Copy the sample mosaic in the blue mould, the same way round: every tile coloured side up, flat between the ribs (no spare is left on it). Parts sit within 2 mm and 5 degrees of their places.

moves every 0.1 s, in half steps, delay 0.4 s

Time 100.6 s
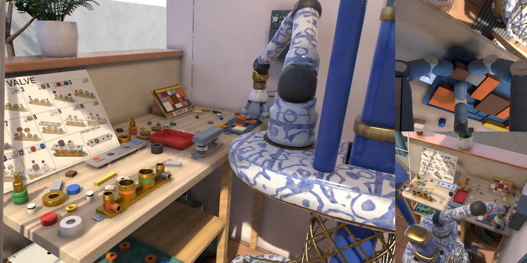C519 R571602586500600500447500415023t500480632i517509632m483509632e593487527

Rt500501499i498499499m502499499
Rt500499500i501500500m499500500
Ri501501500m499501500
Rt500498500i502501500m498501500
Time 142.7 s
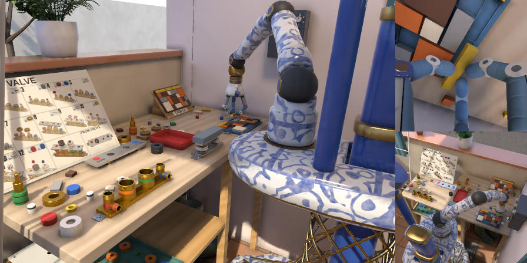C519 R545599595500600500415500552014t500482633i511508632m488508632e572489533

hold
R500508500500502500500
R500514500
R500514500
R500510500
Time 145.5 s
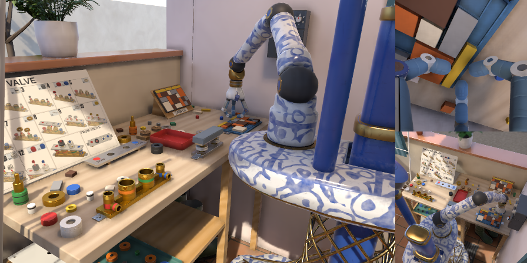C519 R545602595500600500415500553025t500477632i516510632m483510632e572491534

R425476405500522500500t500501500m499500500
R425488393498526500500i501500500m499500500e461456451
R427496389498530500500e461462451
R431500388498532500500
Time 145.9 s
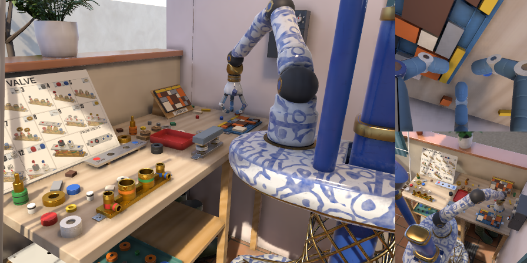C519 R540594589500600501417500556032t500474633i520512632m480512632e571486530

R432500384498534500500
R434500384498536500500
R436500383498536500500
R436500383498536500500
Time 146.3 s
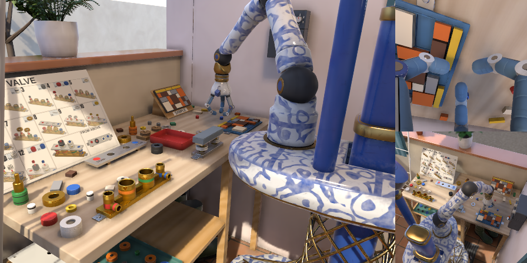C519 R524592567500600501430500571033t500475632i521512633m479512632e562476519

R436500383500536500500
R436500383500536500500
R438500383498534502500
R439500385498530502500
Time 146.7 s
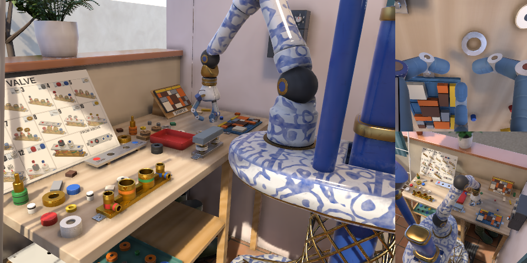C519 R510592542500600500451500587033t500475632i521512633m479512632e553469507

R439498385498528500500e468498458
R437498385498524500500
R437500385498518502500
R437500385500510502500
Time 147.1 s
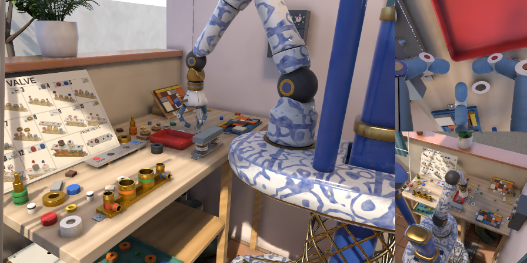C519 R497592517500600501474499597033t500475632i521512633m479512632e544466494

R436500383
R436500383498502500500
R434500384
R435500386
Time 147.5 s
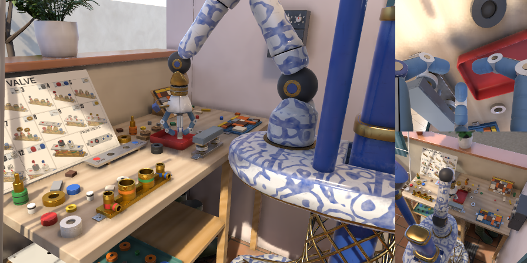C519 R483592492500600500490500599033t500475632i521512633m479512632e536466485

R435500386e454526460
R435500388e454532458
R433500386e453536452
R433502386e453542448
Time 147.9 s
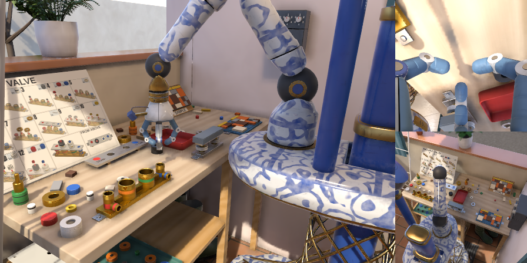C519 R470592467501600500491500600033t500475632i521512633m479512632e527470475

R436510393e453548448
R443520405e457554449
R459530433e465548462
R477534463e477534477
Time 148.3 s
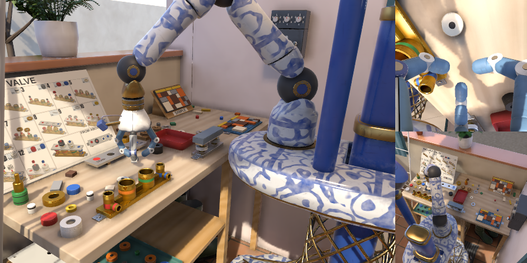C519 R456592443501600500491500600033t500475632i521512633m479512632e517477465

R490524487e489516491
Re498504498
R502500502500500502500
hold
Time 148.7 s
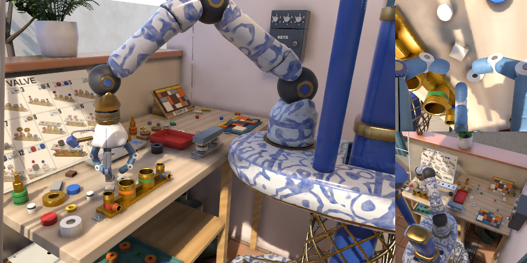C519 R446597425501600500491500600033t500475632i521512633m479512632e507488454

R500500500
hold
R496506499500498500500
R496512497500496500500
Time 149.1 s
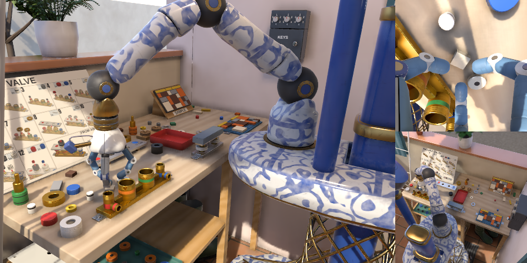C519 R445599424500600500491500600033t500475632i521512633m479512632e506490453

R496520497500496500500
R498520498
R498518500500498500500
R500514500
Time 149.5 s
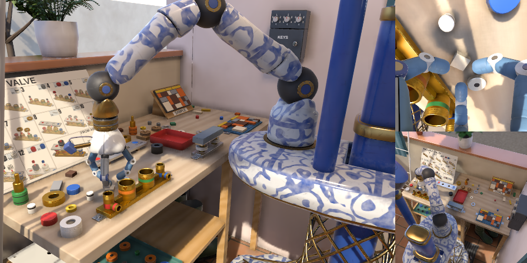C519 R444601424500600500490500599033t500475632i521512633m479512632e505491452

R500508500
hold
hold
Rt500503500i498499500m502499500
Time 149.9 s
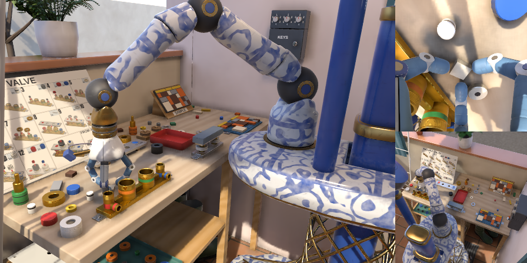C519 R444604423501600500488500599033t500475632i521512633m479512632e504493452

Rt500509500i493496500m507496500
Rt500501500i499499499m501499499
Rt500502499i496498498m504498498
Rt500498500i499500500m501500500
Rt500502499i496498499m504498499
Rt500503499i495497498m505497498
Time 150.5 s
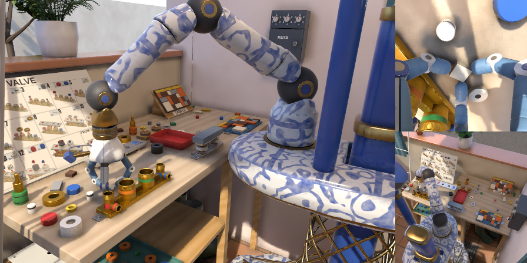C519 R444605423500600500488500599028t500478632i519511633m481511633e503494452

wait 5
R500484500
R503466504
R513448519
R525442537
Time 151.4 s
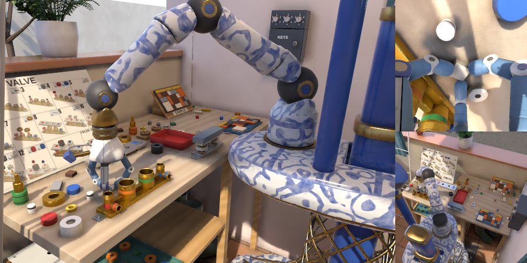C519 R444605424500600500488500599023t500481631i517509632m483509632e503494452

R541448565
R554462590
R562480605e550446560
R565492610
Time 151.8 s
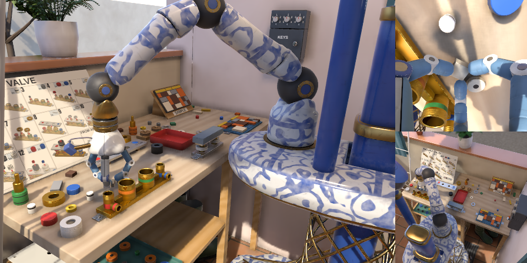C519 R445599425500600500488500599023t500481632i517509632m483509632e506489453

R565498612
R565498610
R563500611
R563500613
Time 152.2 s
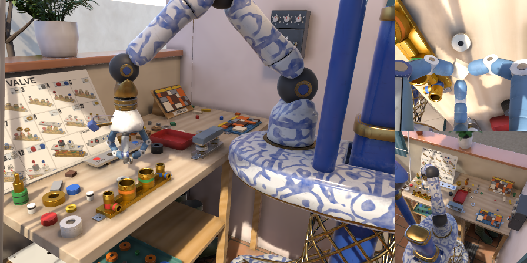C519 R457590445499600500488500599023t500481632i517509632m483509632e519475466

R563500611
R565500610500502498500
R567500608500508498500
R567500608500514498500
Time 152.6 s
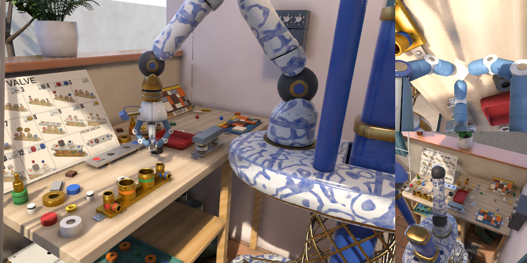C519 R469590466499600500488500599023t500481632i517509632m483509632e527470473

R569498608502518498500e541492537
R568500606502520500500
R570500604502524500500
R572500603500526498500
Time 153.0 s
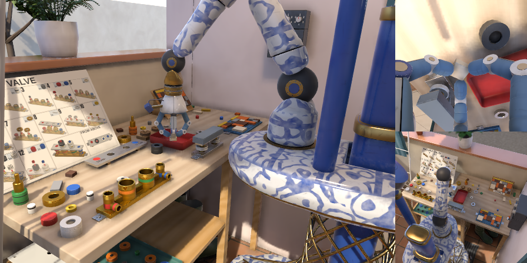C519 R482590489500600499491501600023t500481632i517509632m483509632e536466482

R574500603500526498500
R574500603502528500500
R574498603502528500500
R574498601502528498500
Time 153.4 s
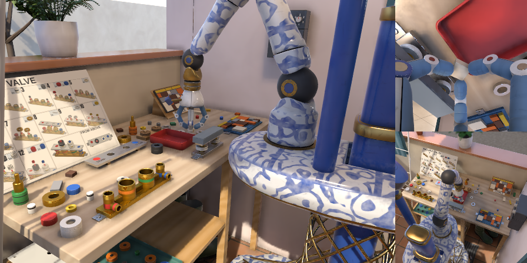C519 R497590512499600500505500600023t500481632i517509632m483509632e544464489

R574500601502526498500
R574500601502526498500
R574502603502524500500
R572506603502522500500e525526555
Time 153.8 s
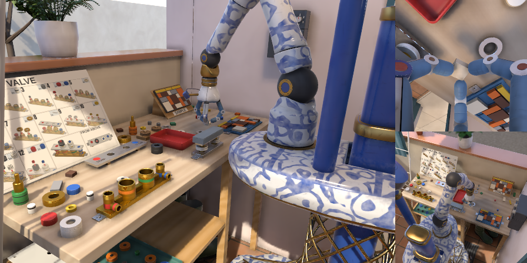C519 R513590534499600499525501597023t500481632i517509632m483509632e550465496

R567516598500520500500
R557526583500514500500
R538536558502508500500
R518538530
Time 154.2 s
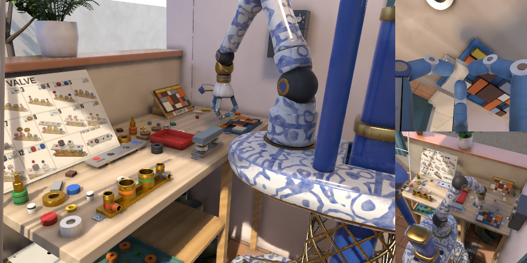C519 R529590556500600500543500590023t500481632i517509632m483509632e554468506

R506524511502502500500
R500508502
hold
hold
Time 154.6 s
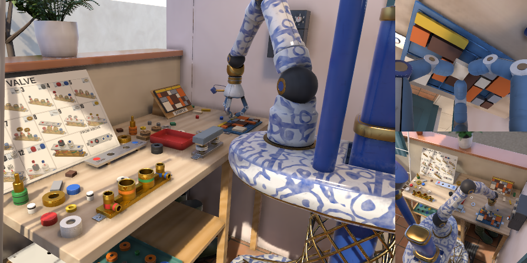C519 R541596574500600499552501585023t500481632i517509632m483509632e558476518

R498500500i495499498m505499498
R496504503
R496508503
R498512500
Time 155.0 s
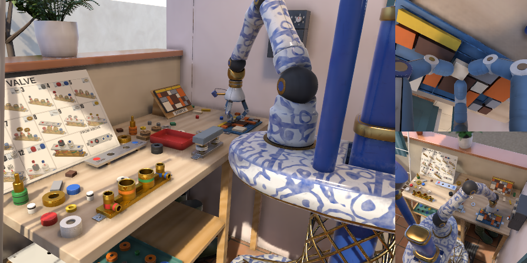C519 R542599575500600500553501585023t500481632i517509632m483509632e558478520

R500512498
R500510500
R500504500
hold
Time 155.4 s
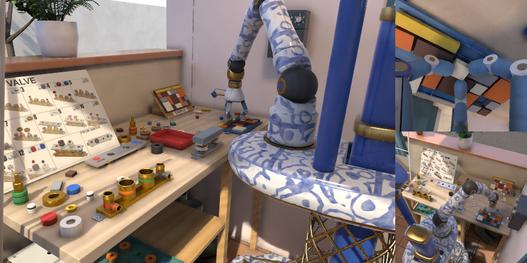C519 R541600575500600500553500585023t500481632i517509632m483509632e557478521

hold
Rt500501500i497499499m502499499
Rt500500501i499500500m501500500
R500500500t500499500i501501500m499501500
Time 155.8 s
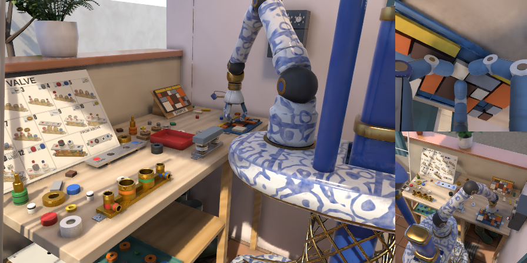C519 R541602575500600500553500585023t500481632i517509632m483509632e557479522

Rt500498500i502501500m498501500
Rt500498499
Rt500498500i502501500m498501500
hold
Ri501501500
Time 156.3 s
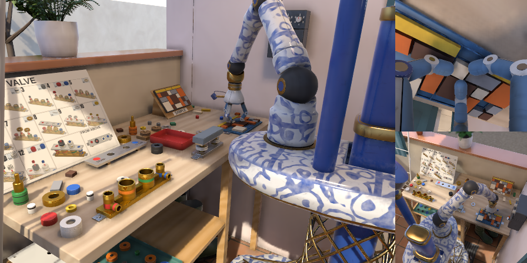C519 R541602575500600500553500585023t500480632i517509633m483510632e557479521

Rt500499501
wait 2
R496478499t500498500i502501500m498501500
R485458496t500497500
R450454486t500498500i501501500
R413464479
R386478475m500501500
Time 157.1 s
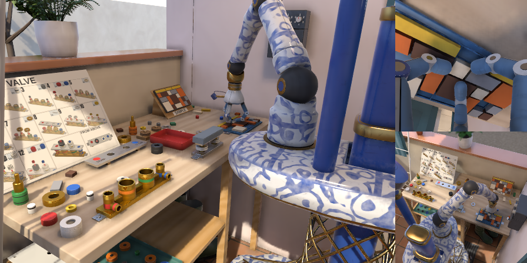C519 R541601575500600500553500585029t500477633i520511633m480511632e557479521

R378488474
R374496476
R372500475500498500500
R372500476502488500500e443528499
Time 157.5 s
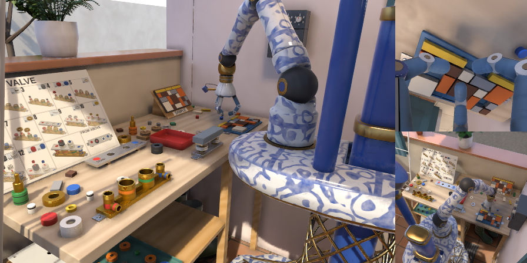C519 R528593572500600500553500585033t500475633i521512633m479512632e553476516

R372500480502474500500
R377500484500442502500
R383500483500412502500
R393500486500396502500
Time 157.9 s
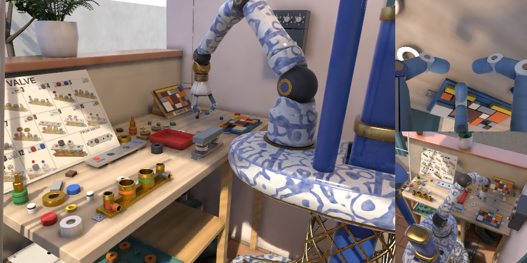C519 R501592566500600500552500585033t500475633i521512633m479512632e540479514

R404500488500394500500
R412500487500394500500
R418500487500396502500
R420500488498398502500
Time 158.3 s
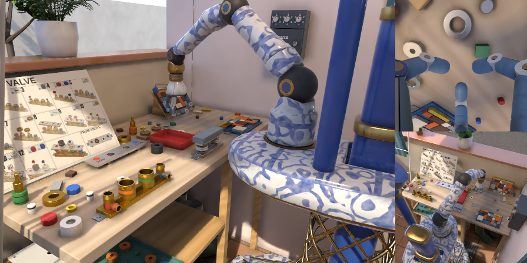C519 R475592563501600500506500600033t500475633i521512633m479512632e530487515

R420500486500398500500
R421500482500398500500
R418500478500398502500
R418504472505400507500
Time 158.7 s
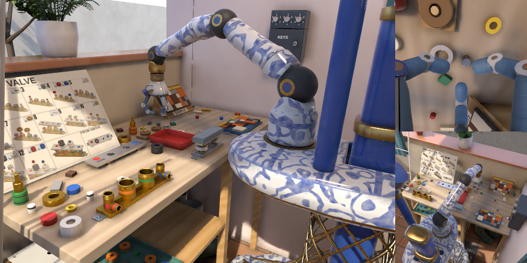C519 R457592560500600500434500575033t500475633i521512633m479512632e522498518

R415508465512400513500
R417512452516408514500
R422522444514420512500
R445530453509448507500
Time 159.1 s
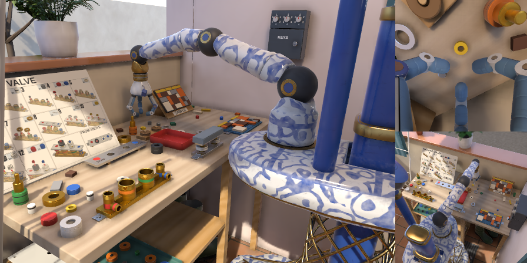C519 R440592556500600500401500510033t500475633i521512633m479512632e512513517

R470534470504474503500
R488520487
R497508496
R500500500500500502500
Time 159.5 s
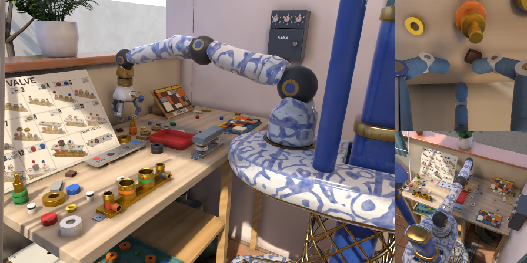C519 R424596546490599505414494450033t500475633i521512633m479512632e505520511

hold
hold
R500514502
R498528502502498502500
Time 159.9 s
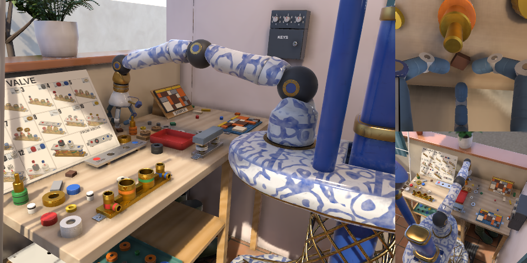C519 R421600543488599506417494445033t500475633i521512633m479512632e503523509

R498530502
R500522500
R500512500
hold
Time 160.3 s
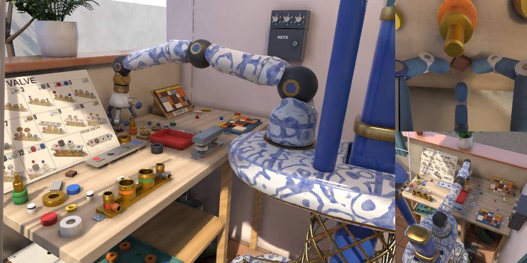C519 R421601544488599506417493444033t500475633i521512633m479512632e503523509

hold
hold
R502476500
R502458500
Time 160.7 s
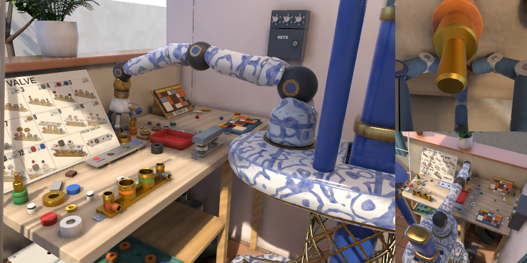C519 R421606544487599507418493444033t500475633i521512633m479512632e503525510

R502464500
R502488500498500498500
hold
hold
hold
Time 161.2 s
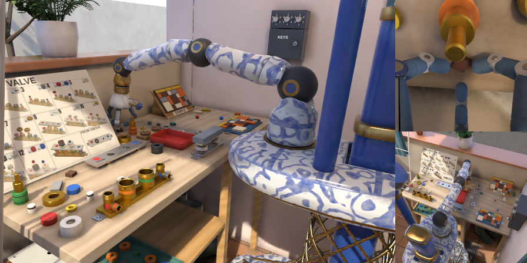C519 R421600544487599507418493444033t500475633i521512633m479512632e503522510

R498514500
R498526500
R498530500
R500522500
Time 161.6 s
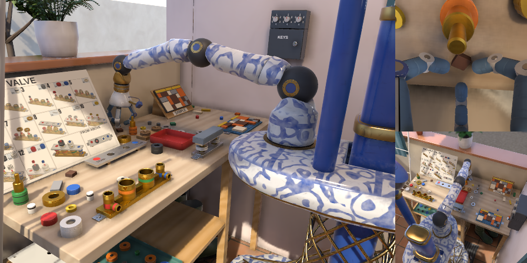C519 R421600544488599506418493444033t500475633i521512633m479512632e503522510

R500512500
hold
hold
hold
